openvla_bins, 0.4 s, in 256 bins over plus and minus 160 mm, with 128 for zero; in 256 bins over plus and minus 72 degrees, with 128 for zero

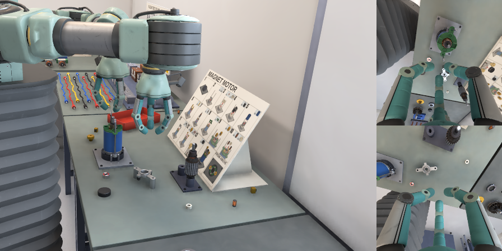R -98 5 1027, -8 93 36, 17 37 -92, 23, tips 0 -20 147, 17 10 147, -17 10 147. L -227 -61 1166, -8 93 36, 37 -30 88, 24, tips 0 20 147, 17 -10 147, -17 -10 147. Base. Camera 1378, 8 -93 -36

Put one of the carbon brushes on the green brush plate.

147 132 125 129 143 134 49 128 126 128 129 129 128 126 129 128 120 120 147 127 125 127 44 128 128 128 128 128 128 128 128 128 128 128 128
